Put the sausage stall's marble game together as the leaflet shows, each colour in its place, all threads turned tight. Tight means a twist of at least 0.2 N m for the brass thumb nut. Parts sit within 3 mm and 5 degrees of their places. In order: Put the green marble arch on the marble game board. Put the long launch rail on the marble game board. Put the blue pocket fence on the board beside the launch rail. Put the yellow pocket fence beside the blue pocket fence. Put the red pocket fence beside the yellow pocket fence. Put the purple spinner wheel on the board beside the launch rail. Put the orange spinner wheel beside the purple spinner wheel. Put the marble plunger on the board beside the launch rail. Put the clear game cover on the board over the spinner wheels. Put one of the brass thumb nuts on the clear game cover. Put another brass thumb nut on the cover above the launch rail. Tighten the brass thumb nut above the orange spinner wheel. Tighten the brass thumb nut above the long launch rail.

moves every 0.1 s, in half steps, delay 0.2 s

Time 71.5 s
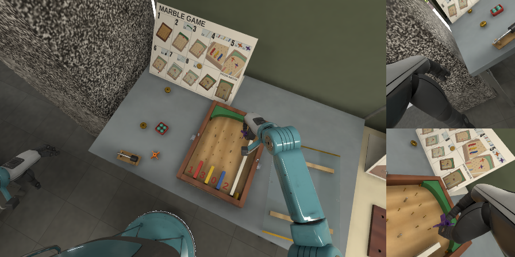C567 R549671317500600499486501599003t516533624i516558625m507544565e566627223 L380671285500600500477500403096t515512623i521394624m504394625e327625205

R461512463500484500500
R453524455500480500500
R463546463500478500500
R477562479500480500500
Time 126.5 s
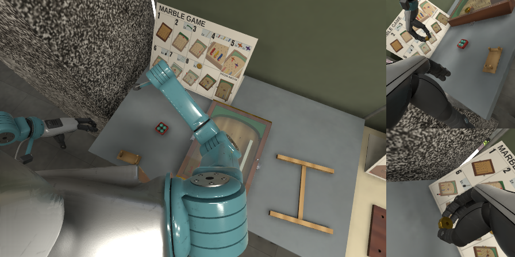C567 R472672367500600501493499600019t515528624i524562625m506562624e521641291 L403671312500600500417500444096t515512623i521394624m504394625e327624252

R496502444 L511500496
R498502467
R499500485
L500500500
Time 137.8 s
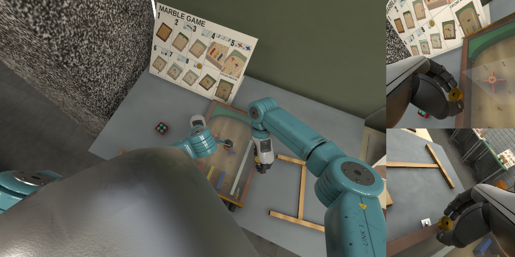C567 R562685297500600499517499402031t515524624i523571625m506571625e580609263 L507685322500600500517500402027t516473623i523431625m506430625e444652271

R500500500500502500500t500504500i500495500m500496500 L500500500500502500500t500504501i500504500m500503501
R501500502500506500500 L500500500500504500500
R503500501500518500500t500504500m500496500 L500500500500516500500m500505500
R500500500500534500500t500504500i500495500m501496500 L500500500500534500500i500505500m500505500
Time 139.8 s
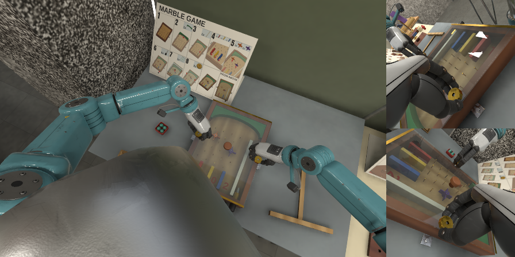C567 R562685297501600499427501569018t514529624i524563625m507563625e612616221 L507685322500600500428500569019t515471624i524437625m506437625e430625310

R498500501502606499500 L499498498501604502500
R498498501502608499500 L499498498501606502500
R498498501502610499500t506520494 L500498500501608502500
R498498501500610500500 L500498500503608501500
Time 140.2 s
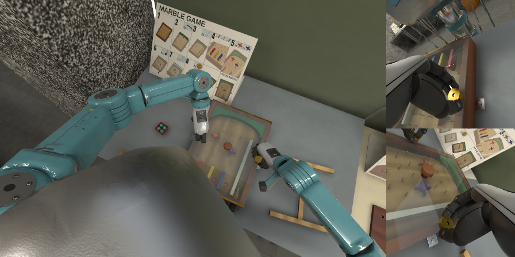C567 R562685297501600499489501599018t513529624i524562625m507563625e602632210 L507685322500600500490500600019t515472624i524438625m506438625e450620313

R498498501500608500500 L500498500503606501500e557474494
R498498501499594498500 L500498500501594502500
R498498501499576498500 L500498500500576500500e522478502
R498498501499548498500 L500498500500546500500t502483495i499508498m500507497
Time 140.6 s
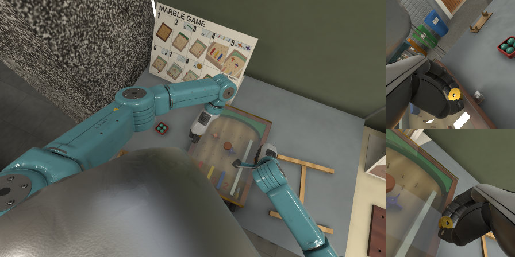C567 R562685297499600500563500578018t514529624i524563625m507563625e583646213 L507685322500600500563500578019t516472624i524438625m506439625e466615311

L500498500500518500500t502487496i499506498m500505498
R498498501497504499500
Lt501487497
hold
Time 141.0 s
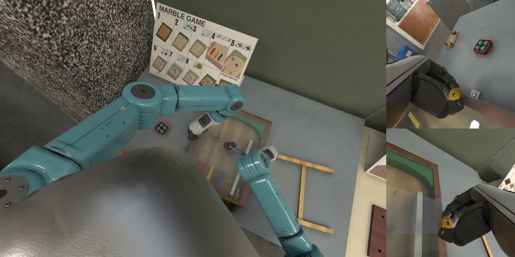C567 R562685297500600501587499550018t514529624i524563625m507563625e572649218 L507685322500600500587500550019t516472624i524437625m506438625e469612311

Rt505516495i498492497m499495498
Rt505514496
L498498501
Rt504514496
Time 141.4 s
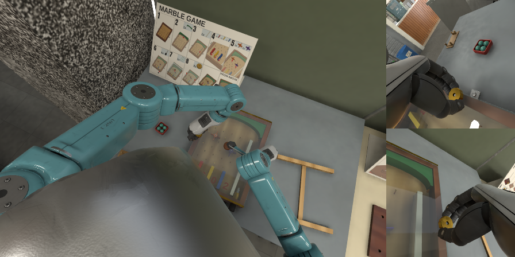C567 R562685297500600500587500550018t515529624i524563625m506563625e572649219 L507685322500600500587500550019t516472624i524437625m506438625e469612311

L498496501
Lt500487496
Lt501485495i499507498m499506497
Lt501483495i499508498m499507497
Rt501509498i499495499m500497499 Lt501490497i499505498m500504498
R500498500500496500500t500501500i500499500m500499500 L498498501500496500500t500499500i500501500m501501500
R502498499500480500500t500499500i500501500m500501500 L500498500500480500500t500501500i500499500m501499500
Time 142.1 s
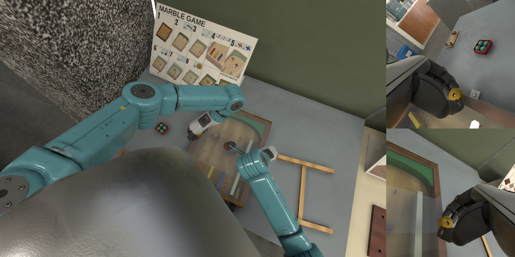C567 R562685297500600500587500550019t516529624i524563625m506563625e572649219 L507685322500600500586500550019t516472624i524437625m506438625e469612311

R502500499500452500500t500499500i500501500m500502500 L500498500500452500500t500502500i500498500m500498500
R502500499500426500500t500499500i500502500m500502500e578474464 L500498500500426500500t501502500i500497500m500498500
R502500499500408500500t500498500i500503500m500503500 L500500500500408500500t501502500i500497500m500498500
R501500497500398500500 L500500500500400500500t501502500i500497500m500498500e440512516
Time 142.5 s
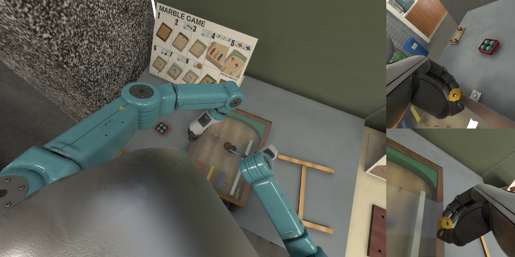C567 R562685297500600500577500564022t516527625i524565626m506564625e577648217 L507684322500600500577500564023t515474624i524436625m506436626e468612311

R499502498498396501500t500498500 L500502500500396500500t500501500m500498500
R499502498499396503500i500501500m500501500 L500500500500396500500t499500500i500498500m500497500
R502500499499394503500i500501500 L498500501499396498500
R502500499499396503500t499500500m501501500 L500500500501398497500e394518497
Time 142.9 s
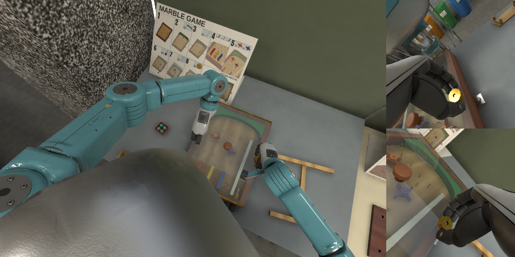C567 R562685297501600500527500596027t516525625i524567626m506567625e596638210 L507684322500600501526500596027t516476624i524433625m506434626e457615314

R502500499499404503500e548428542 L500500500501404497500
R504498500501408502500 L499500498499408498500
R504500500499410503500 L499500498499408498500
R503500501499410503500 L499500498499410498500
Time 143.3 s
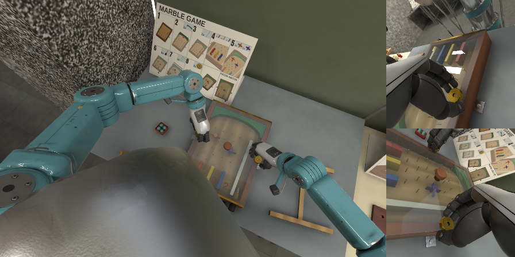C567 R562685296501600500446501584029t515524625i524568626m506568625e609624215 L507684322499600501446499584029t515476624i524431625m506432626e437619314

R498500501498408501500 L499500498501410497500
R498498501500406500500 L499502498501408497500
R498500501500404500500 L501500497499406498500
R500500500498404501500 L501500497499406498500e473540457
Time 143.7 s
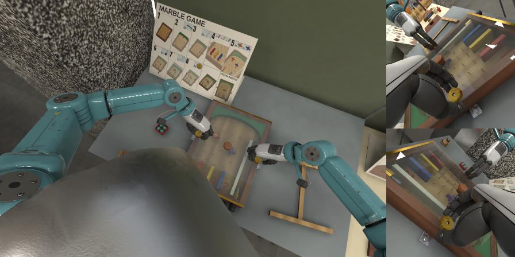C567 R562685296501600500406501534029t515524625i524569626m507568625e608619226 L507685322499600501406499533029t515476624i524431625m506432626e420621310

R500500500497404499500 L501500497499404498500
R500500500499400498500 L502500499502400499500
R500500500499396498500e438474581 L503498501502396499500
R502500499499396498500 L502500499502394499500
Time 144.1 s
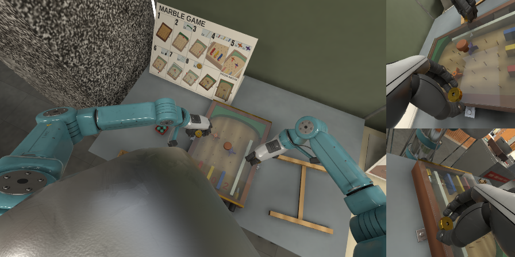C567 R562685296500600500406500466029t515524625i524569626m507568625e599618242 L507685322499600500406499466029t515476624i524431625m506432626e413629302

R503500501499396496500 L500500500500394500500
R502502499499394496500 L500500500501394502500
R500500500499400498500e459482532 L499502498501400502500e594538454
R502500499499416498500 L500502496501416502500
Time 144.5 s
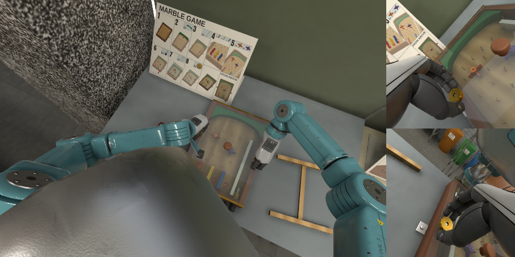C567 R562685296499600500454500411029t515524625i524569626m507568625e587614257 L507684322501600500454500411029t515476624i524431625m506432626e423642289

R503500501501440497500 L501500497501440502500
R500502500501470497500 L501502497499468503500
hold
hold
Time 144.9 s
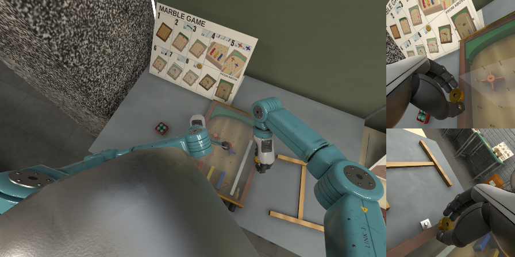C567 R562685296500600500513500401029t515524625i524569626m507568625e581611262 L507684322501600501513500401029t515476624i524431625m506432626e439649281

hold
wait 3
L502502499
hold
hold
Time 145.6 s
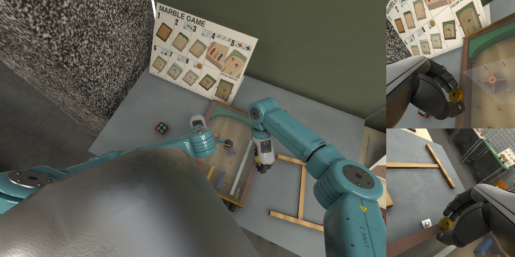C567 R562685296501600500517500401029t515524625i524569626m507568625e581611262 L507685322500600500518500402029t515476624i524431625m506432626e441649280

hold
R498500501500502500500t500506500i500495500m500496501 L498500501500504500500t500496500i500505500m500505500
R499500503500508500500t500507500i500494500m500495501 L497500499500510500500t500495500m500506500
R499500503500526500500i500494500m500495500 L497500499500526500500i500505500
R498500501500546500500t500500499 L500500500500544500500t500496500i500501500m500506500
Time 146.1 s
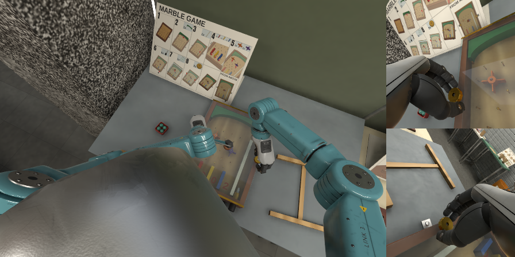C567 R562685296501600500516500401027t515525625i524568626m507568625e580611262 L507685322500600500516500401028t515475624i524432625m506432626e441649280

R499500498500572500500t501509497i499495498m500495497 L500500500500572500500t500497499i499503499m500503498e427476534
R500500500501594502500t502517495i498492497m499492496 L500500500500596500500t500489497i499506498m500505497
R500500500501606502500t503523492i498490496m499490496e552512461 L499500498500606500500t501482494i498510497m500508495
R500500500500608500500t503522493m499491497 L499500498500606500500t501481494m500509496
